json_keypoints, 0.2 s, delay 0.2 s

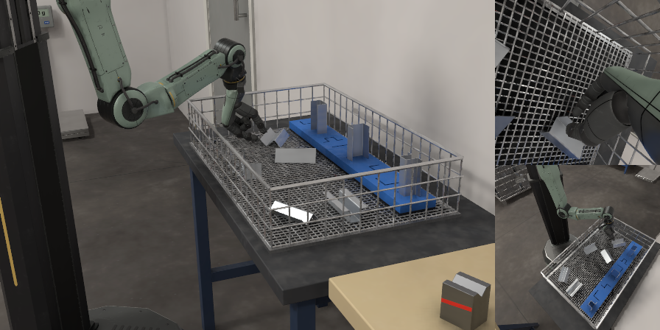R 411 378 55, 64 31 -70, -76 10 -65, 5, tips 20 39 149, 21 74 150, 8 53 90, -13 48 80. Base. Camera 709 -1371 644, -17 92 -36, 98 17 -4
{"arm": {"points": [333.7, 340.5, 138.8, 420.1, 376.8, 62.8, 401.1, 379.2, 46.6], "thumb": [19.5, 38.9, 148.8], "index": [21.0, 73.6, 150.2], "middle": [7.9, 52.7, 90.0], "ring": [-13.5, 48.4, 80.1]}, "base": [0.0, 0.0, 0.000]}

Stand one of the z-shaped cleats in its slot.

{"arm": {"points": [346.9, 343.3, 125.6, 433.1, 379.6, 49.4, 414.4, 382.1, 33.4], "index": [20.7, 73.9, 150.3], "ring": [-13.5, 48.5, 80.1]}, "base": [0.2, 0.0, 0.000]}
